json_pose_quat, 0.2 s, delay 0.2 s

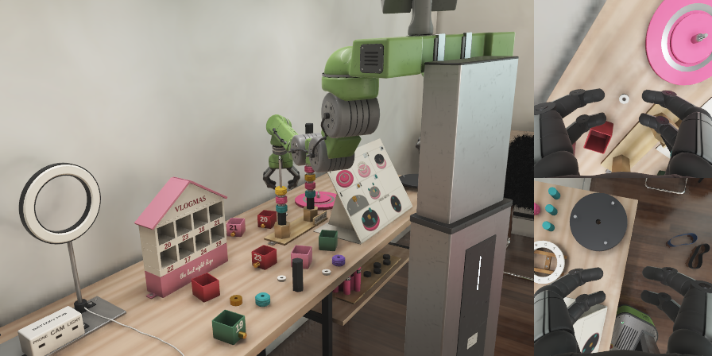R 355 -587 193, 17 -33 -93, -89 -46 0, 49, tips 18 -32 132, 18 33 132, -18 32 131, -18 -33 132. L 661 -37 107, 10 -10 -99, -63 -78 1, 46, tips 18 31 131, 18 -31 131, -18 -30 130, -18 30 131. Base. Camera -707 1031 674, 77 -56 -29, -60 -80 -4
{"right": {"position": [0.355, -0.587, 0.193], "rotation": [0.099, 0.839, -0.510, 0.163], "gripper": 0.049, "thumb": [0.018, -0.032, 0.132], "index": [0.018, 0.033, 0.132], "middle": [-0.018, 0.032, 0.131], "ring": [-0.018, -0.033, 0.132]}, "left": {"position": [0.661, -0.037, 0.107], "rotation": [0.031, 0.940, -0.333, 0.066], "gripper": 0.046, "thumb": [0.018, 0.031, 0.131], "index": [0.018, -0.031, 0.131], "middle": [-0.018, -0.030, 0.130], "ring": [-0.018, 0.030, 0.131]}, "base": [0.000, 0.000, 0.000]}

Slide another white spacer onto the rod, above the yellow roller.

{"right": {"position": [0.354, -0.587, 0.193], "index": [0.018, 0.033, 0.131]}, "left": {"position": [0.648, -0.039, 0.055], "rotation": [0.029, 0.940, -0.329, 0.081], "index": [0.018, -0.030, 0.130], "middle": [-0.018, -0.031, 0.130], "ring": [-0.018, 0.030, 0.130]}}
